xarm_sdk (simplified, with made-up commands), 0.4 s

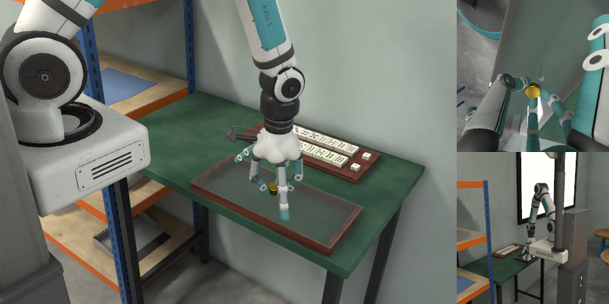R 436 -173 43, 0 0 -100, 91 -41 0, 24, tips 0 -20 148, 113 -37 129, 12 16 148, -12 16 147, -111 -36 131. Base. Camera -209 -632 612, 63 58 -52, 68 -73 1
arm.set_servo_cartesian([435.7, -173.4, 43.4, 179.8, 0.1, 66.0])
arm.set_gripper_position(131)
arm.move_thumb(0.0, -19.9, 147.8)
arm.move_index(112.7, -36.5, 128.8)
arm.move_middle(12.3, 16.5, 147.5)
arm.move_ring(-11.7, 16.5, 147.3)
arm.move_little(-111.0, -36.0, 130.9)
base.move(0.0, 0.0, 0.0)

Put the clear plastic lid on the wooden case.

arm.set_servo_cartesian([436.4, -173.1, 53.6, 179.8, 0.1, 66.0])
arm.set_gripper_position(46)
arm.move_thumb(0.0, -13.9, 142.7)
arm.move_index(104.9, -34.0, 135.6)
arm.move_middle(8.4, 11.7, 143.3)
arm.move_ring(-8.8, 11.6, 143.1)
arm.move_little(-102.2, -33.4, 138.0)
